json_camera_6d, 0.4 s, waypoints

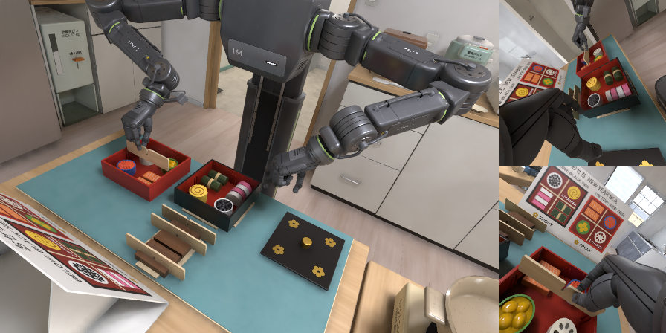R -295 -55 780, -12 88 45, -55 32 -77, 0, tips 13 31 105, 14 44 106, 6 38 55, -9 35 50, -18 34 45. L 72 44 660, -17 79 59, 98 17 4, 37, tips 13 -5 105, 12 -73 105, 5 -36 62, -8 -34 55, -18 -33 50. Base. Camera 1281, 17 -79 -59
{"right": {"position": [-0.295, -0.055, 0.780], "rotation": [0.829, 0.339, -0.445, -0.547, 0.323, -0.772], "gripper": 0.000, "thumb": [0.013, 0.031, 0.105], "index": [0.014, 0.044, 0.106], "middle": [0.006, 0.038, 0.055], "ring": [-0.009, 0.035, 0.050], "little": [-0.018, 0.034, 0.045]}, "left": {"position": [0.072, 0.044, 0.660], "rotation": [0.067, -0.583, 0.810, 0.984, 0.174, 0.044], "gripper": 0.037, "thumb": [0.013, -0.005, 0.105], "index": [0.012, -0.073, 0.105], "middle": [0.005, -0.036, 0.062], "ring": [-0.008, -0.034, 0.055], "little": [-0.018, -0.033, 0.050]}, "base": [0.000, 0.000, 0.000]}

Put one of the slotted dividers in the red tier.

{"right": {"position": [-0.294, -0.053, 0.782], "rotation": [0.827, 0.371, -0.422, -0.541, 0.321, -0.777], "gripper": 0.000, "thumb": [0.014, 0.037, 0.103], "index": [0.015, 0.038, 0.104], "middle": [0.006, 0.037, 0.056], "ring": [-0.009, 0.035, 0.050], "little": [-0.018, 0.034, 0.045]}, "left": {"position": [0.072, 0.044, 0.660], "rotation": [0.067, -0.583, 0.810, 0.984, 0.175, 0.045], "gripper": 0.037, "thumb": [0.013, -0.006, 0.105], "index": [0.012, -0.073, 0.105], "middle": [0.005, -0.036, 0.062], "ring": [-0.008, -0.034, 0.055], "little": [-0.017, -0.033, 0.050]}, "base": [0.000, 0.000, 0.000]}
